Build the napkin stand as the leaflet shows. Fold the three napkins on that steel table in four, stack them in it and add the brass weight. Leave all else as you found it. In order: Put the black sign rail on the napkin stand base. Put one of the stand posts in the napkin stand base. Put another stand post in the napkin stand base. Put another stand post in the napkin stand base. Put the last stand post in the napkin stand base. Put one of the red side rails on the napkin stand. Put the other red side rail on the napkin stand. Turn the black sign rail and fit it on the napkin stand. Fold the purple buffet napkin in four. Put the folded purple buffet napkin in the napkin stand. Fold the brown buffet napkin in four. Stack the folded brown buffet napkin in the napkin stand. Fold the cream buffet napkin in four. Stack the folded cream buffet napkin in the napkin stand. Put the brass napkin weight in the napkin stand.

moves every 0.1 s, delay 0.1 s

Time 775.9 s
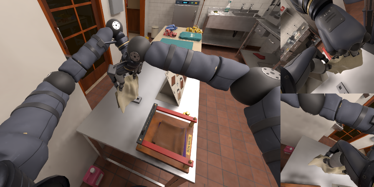C545 R474591347500600500419500558000t514537625i517551625m507545563r490543556l478542551e568552303 L490591368500600500418500558000t515463625i517448626m506455562r490457556l478459551e427572330 E514545

hold
hold
hold
hold
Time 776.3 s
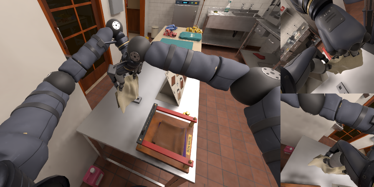C545 R474591347500600500419500558000t514537625i517551625m507545563r490543556l478542551e568552303 L490591368500600500418500558000t515463625i517448626m506455562r490457556l478459551e427572330 E514545

hold
hold
hold
hold
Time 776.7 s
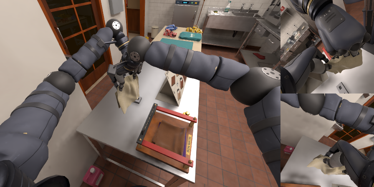C545 R474591347500600500419500558000t514537625i517551625m507545563r490543556l478542551e568552303 L490591368500600500418500558000t515463625i517448626m506455562r490457556l478459551e427572330 E514545

hold
hold
hold
hold
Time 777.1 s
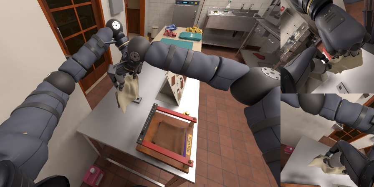C545 R474591347500600500419500558000t514537625i517551625m507545563r490543556l478542551e568552303 L490591368500600500418500558000t515463625i517448626m506455562r490457556l478459551e427572330 E514545

hold
hold
hold
hold
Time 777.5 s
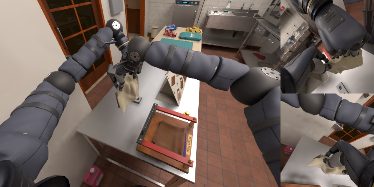C545 R474591347500600500419500558000t514537625i517551625m507545563r490543556l478542551e568552303 L490591368500600500418500558000t515463625i517448626m506455562r490457556l478459551e427572330 E514545

hold
hold
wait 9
R505498496500499500500 L504498497500499500500
R511497493500498500500 L509496494500498500500
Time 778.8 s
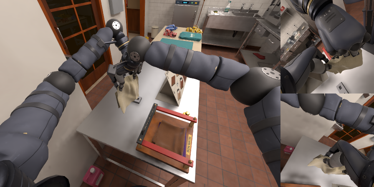C545 R475591347500600500419500558000t514537625i517551625m507545563r490543556l478542551e568552303 L490591368500600500418500558000t515463625i517448626m506455562r490457556l478459551e427572330 E514545

R517494489500497500500 L514494490500497500500
R522493486500496500500 L518493488500497500500
R524493484500495500500 L519493487500496500500
R524493484500495500500 L520493487500496500500
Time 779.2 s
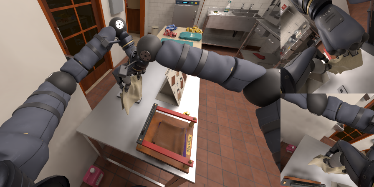C545 R482588342500600500416500554000t514537625i517551625m507545563r490543556l478542551e576552301 L497589364500600500416500554000t515463625i517448626m506455562r490457556l478459551e428572330 E514545

R523495485500496500500 L520495487500496500500
R523497485499496500500 L520496486500496499500
R524499484499496500500e525500489 L520498486500496499500
R524500484499496500500 L521499486500496500500
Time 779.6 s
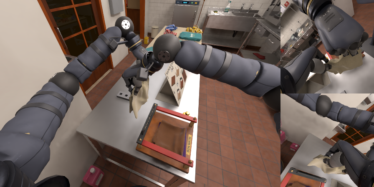C545 R492587335500600500413499548000t514537625i517551625m507545563r490543556l478542551e587553297 L505587358500600500413500549000t515463625i517448626m506455562r490457556l478459551e430573331 E514545

R524500485500496500500 L522501486500496500500
R524501485500497499500 L522501486500497500500
R524501485499497499500 L522501486500497500500
R524501485499496500500 L521501486500496500500e507499501
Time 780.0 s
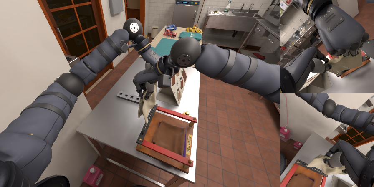C545 R502587329500600501410500544000t514537625i517551625m507545563r490543556l478542551e597554292 L514587353500600500410500544000t515463625i517448626m506455562r490457556l478459551e434574331 E514545

R524502485500496500500 L521502486500496499500
R523504486500496500500 L520504487500496499500
R518512488 L516512489500497500500
R513520492500498500500 L512520492
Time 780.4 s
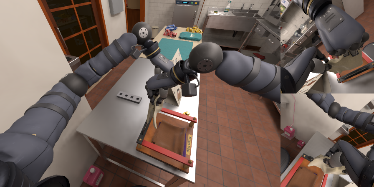C545 R513589322500600500408500539000t514537625i517551625m507545563r490543556l478542551e607556285 L524588346500600500408500538000t515463625i517448626m506455562r490457556l478459551e437575331 E514545

R506525496 L506526496
R502528499e504512496 L501528500
R500529500e501511498 L499529501
R500528500e502512497 L499528500
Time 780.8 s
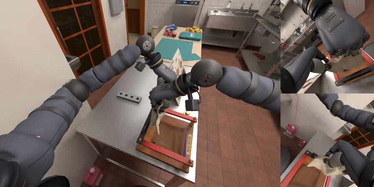C545 R516599320500600500407500537000t514537625i517551625m507545563r490543556l478542551e611561281 L526599345500600500407500538000t515463625i517448626m506455562r490457556l478459551e438580330 E514545

R500528500 L500527499
R501529499 L501529499
R501528499 L501529499
R500527500 L500527500
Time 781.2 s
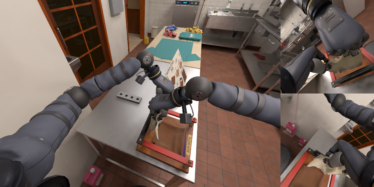C545 R516611320500600500407500537000t514537625i517551625m507545563r490543556l478542551e611569281 L526611345500600500408500538000t515463625i517448626m506455562r490457556l478459551e436587328 E514545

R500522500 L500522500
R500516500 L500516500
R500508500 L500507500
L500502499
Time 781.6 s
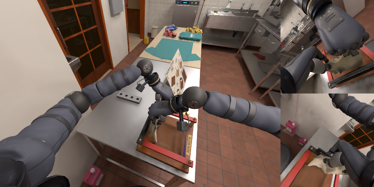C545 R516622320500600500407500537000t514537625i517551625m507545563r490543556l478542551e611574279 L526621345500600500408500538000t515463625i517448626m506455562r490457556l478459551e436592326 E514545

hold
hold
hold
hold
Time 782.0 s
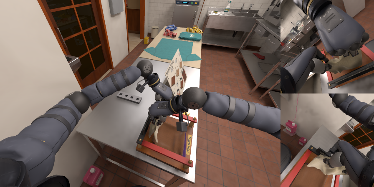C545 R516622320500600500407500537000t514537625i517551625m507545563r490543556l478542551e611575279 L526622344500600500408500538000t515463625i517448626m506455562r490457556l478459551e436592326 E514545

hold
hold
hold
hold
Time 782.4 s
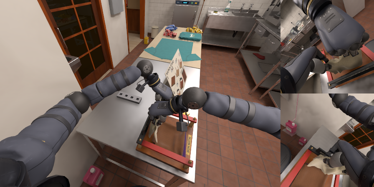C545 R516622320500600500407500537000t514537625i517551625m507545563r490543556l478542551e611574279 L526622344500600500408500538000t515463625i517448626m506455562r490457556l478459551e435592326 E514545

hold
hold
hold
hold
hold
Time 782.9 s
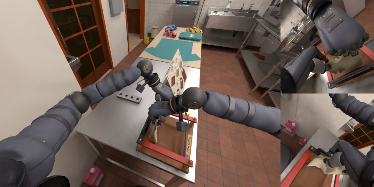C545 R516622320500600500407500537000t514537625i517551625m507545563r490543556l478542551e611574279 L526622344500600500408500538000t515463625i517448626m506455562r490457556l478459551e435592326 E514545

hold
hold
R498502501 L498502501
R495505502 L495505502
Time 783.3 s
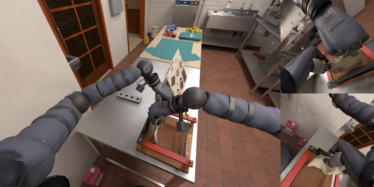C545 R516622320500600500407500537000t514537625i517551625m507545563r490543556l478542551e611574279 L526622345500600500408500538000t515463625i517448626m506455562r490457556l478459551e435592326 E514545

R492509503 L492509503
R491512503 L491512504
R494514502 L494514502
R500515500 L500515499
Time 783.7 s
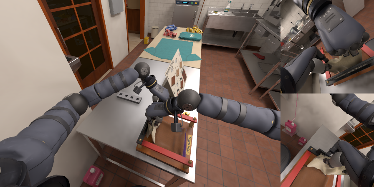C545 R513626322500600500407500537000t514537625i517551625m507545563r490543556l478542551e609577281 L523626346500600500408500538000t515463625i517448626m506455562r490457556l478459551e433594325 E514545

R507512497 L507512497500499501500
R513508495501500502500 L513509495501499502500
R515507493 L515507494501500502500
R515506493501500502500 L515505494501500502500
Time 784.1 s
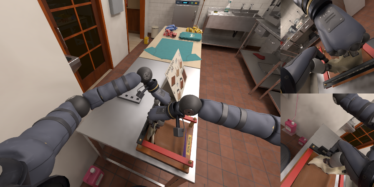C545 R516631320498600501407498537000t514537625i517551625m507545563r490543556l478542551e610580278 L526631344499600501407498537000t515463625i517448626m506455562r490457556l478459551e435596324 E514545

R514507494501500503500 L515506494501500502500
R513509495501500503500 L513509494501500503500
R513510495501500503500e512502485 L512511495502500503500
R513511495501500503500 L512511495502500503500e512499502
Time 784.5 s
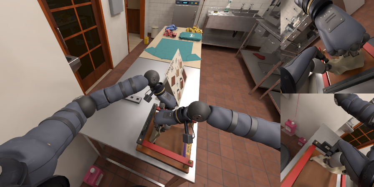C545 R522634318495600503407494537000t514537625i517551625m507545563r490543556l478542551e616582271 L532634342495600502407494537000t515463625i517448626m506455562r490457556l478459551e441597324 E514545

R512512495501500503500 L512511495501500504500
R511512495501500504500 L512511495501500504500
R511512495501500504500 L511512495502500503500
R511512496502500503500 L511512495502500503500
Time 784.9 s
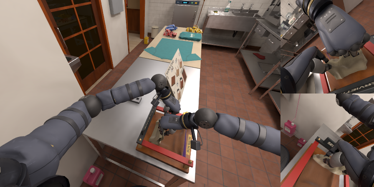C545 R527639316489599504408488537000t514537625i517551625m507545563r490543556l478542551e620583264 L537639340489599504408488537000t515463625i517448626m506455562r490457556l478459551e447596324 E514545

R511513496502500503500 L511512495501500503500
R511512495501500504500 L511512495501500503500
R512512495501500504500 L512512495502500503500
R512512495501500503500 L512512495502500503500
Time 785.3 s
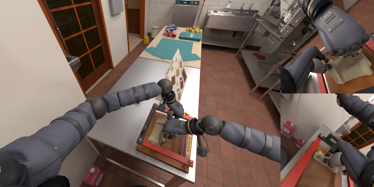C545 R531644314484598506409483537000t514537625i517551625m507545563r490543556l478542551e623585258 L542644338484599506409483537000t515463625i517448626m506455562r490457556l478459551e453597323 E514545

R512512495501500503500 L512512495501500503500
R512512495501500503500 L511511496501500503500
R512512496501500503500 L511511495502500503500
R511511496501500503500 L512511495502500503500
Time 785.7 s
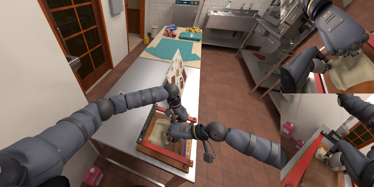C545 R536650312479598508410478537000t514537625i517551625m507545563r490543556l478542551e626586251 L547650336480598508410478537000t515463625i517448626m506455562r490457556l478459551e460598322 E514545

R511511495502500503500 L512512495501500503500
R512512495502500503500 L512512495501500503500
R512512495501500503500 L512511495502500503500e517494498
R512511495501500503500 L512511495502500503500e517490500
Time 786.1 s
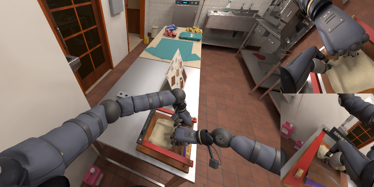C545 R541655310475596510411473536000t514537625i517551625m507545563r490543556l478542551e627588245 L552655334475596510411473536000t515463625i517448626m506455562r490457556l478459551e467598320 E514545

R512511495501500504500 L512511495501500503500e519490499
R512510495501500504500 L512510495501500504500e520490497
R510508496502500503500 L510507496502500503500e518493497
R508505497501500502500 L508504497502500502500
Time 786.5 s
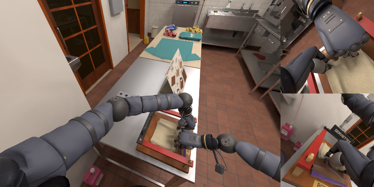C545 R546659308470595512412467536000t514537625i517551625m507545563r490543556l478542551e627591239 L557659332470594512413467536000t515463625i517448626m506455562r490457556l478459551e475594319 E514545

R504502498
hold
hold
L500500500
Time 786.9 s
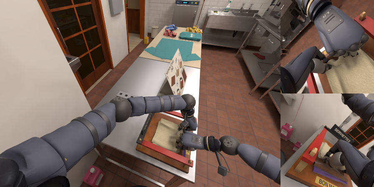C545 R548660307468594513413466535000t514537625i517551625m507545563r490543556l478542551e628592236 L558660332468594513413466535000t515463625i517448626m506455562r490457556l478459551e478593318 E514545

hold
hold
hold
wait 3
R499500500
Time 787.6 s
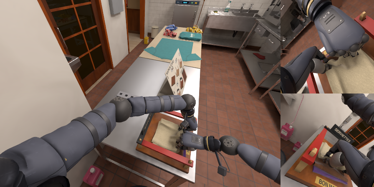C545 R548660307469594513413466535000t514537625i517551625m507545563r490543556l478542551e628592236 L558660331469594513413466535000t515463625i517448626m506455562r490457556l478459551e478593318 E514545

hold
R499500500
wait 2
Rt503523491i504479491 Li503522490
Rt502517494i502487494m500500502r500499502l500499501 Lt501483494i502514494m500500503r499501502l500501501
Rt502504498i500502499m500499506r500498506l501499503 Lt500496497i499500498m500501506r500501503l501502506
Rt501495499i498514501m500497509r500497507l501498507 Lt500506499i498490500m500501510r500502508l501502505
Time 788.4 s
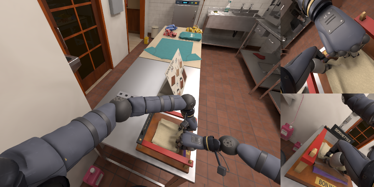C545 R548660307468594513413466535000t514537625i517551625m507545564r490542557l478541551e627592237 L558660331469594513413466535000t515462625i518447626m506455564r490457557l478459552e478593318 E514545

Rt501493500i499512500m500499509r500499507l501499505 Lt500508499i498490499m500501508r500501505
Rt501492500i499510500 Lt500509501i498490500m500501504l500500502
Rt500497500i500503499r500500502l500500502 Lt500504500i499496500m500500502r500500502l500500502
Rr500500502 Lt500501500
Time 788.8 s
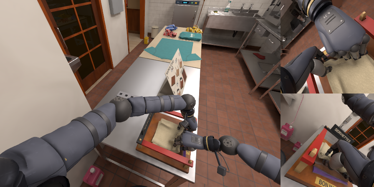C545 R548660307468594513413466535008t515531624i515563625m507543574r490540564l479540557e627592237 L558660331469594513413466535007t515470624i515437625m506457573r490459563l479461557e478593318 E514545

Ri500499500l500500502 Lr500500502l500500502
Lr500500502
hold
Lr500501501l501500501
hold
L500500499
L500500499499500500500
R502500499 L501500499
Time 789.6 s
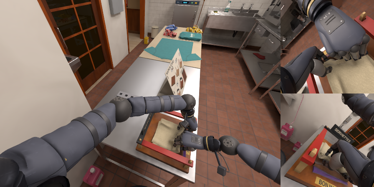C545 R548660307468594513413466535007t515531624i516563625m507543574r490540566l479539559e627592237 L558660331469594513413466535008t515470624i515437625m506457574r490460566l479461560e478593318 E514545

R504499498 L503499498499500499500
R506499497 L505498497499500498500
R506499496 L505498497499500497500
R507499496 L505499497499500497500
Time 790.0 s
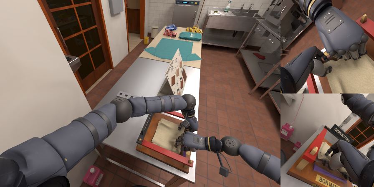C545 R550660306468594513413466535007t515531624i516563625m507543574r490540566l479539559e628592235 L560659330470595512412468536008t515470624i515437625m506457574r490460566l479461560e479593317 E514545

R507498497 L506499497499500497500
R508498497 L507498497499500497500
R509499496 L508498497499500497500
R509500496 L508498496499500496500
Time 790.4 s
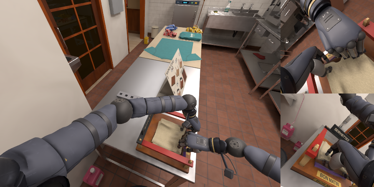C545 R553659305469594513413466535007t515531624i516563625m507543574r490540566l479539559e629591233 L563659329475596510411473536008t515470624i515437625m506457574r490460566l479461560e479594317 E514545

R509499496 L508498496499500496500
R509498497 L507499497499500497500
R509497497 L507497496499500497500e502496501
R508492496500500499500 L507491497498500496500e499490505
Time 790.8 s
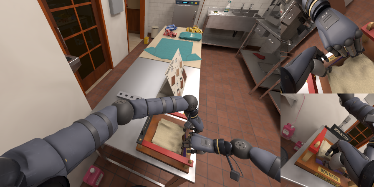C545 R557658303468594513413466535007t515531624i516563625m507543574r490540566l479539559e630589230 L567658327480598508410478537008t515470624i515437625m506457574r490460566l479461560e480595316 E514545

R507483497499500497500 L506483498498500496500
R504475498498500496500 L503475499499500497500
R501469499498500495500e507479500 L500470499499500497500e492484511
R499467500498500495500e506480501 L497467501499500497500e489479514
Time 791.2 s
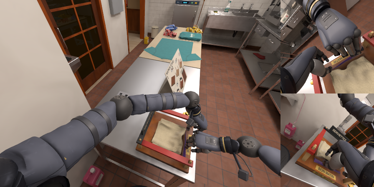C545 R560651302473596511411471536007t515531624i516563625m507543574r490540566l479539559e632584228 L569650326485599506409483537008t515470624i515437625m506457574r490460566l479461560e479591318 E514545

R497467502498500496500e504484502 L495467502498500497500e487483512
R495467502498500497500 L495467502498500496500e486487510
R496467501499500497500 L494468502498500496500e487482511
R496467501499500496500 L494468502498500497500
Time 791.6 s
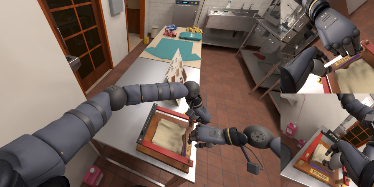C545 R559636302479597509410477537007t515531624i516563625m507543574r490540566l479539559e634576228 L567636327490599504408489538008t515470624i515437625m506457574r490460566l479461560e474583324 E514545

R495469502498500496500 L495468502499500497500
R496475502 L496474502499500497500
R497482501499500498500 L497482502499500498500
R499490500 L498491501
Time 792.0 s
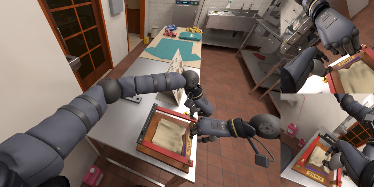C545 R557624303483598507409482537007t515531624i516563625m507543574r490540566l479539559e634572230 L566624328495600503408494538008t515470624i515437625m506457574r490460566l479461560e469577327 E514545

hold
hold
hold
Rt500499501i500502501m499500501
Rt500490502i500513502m499501509
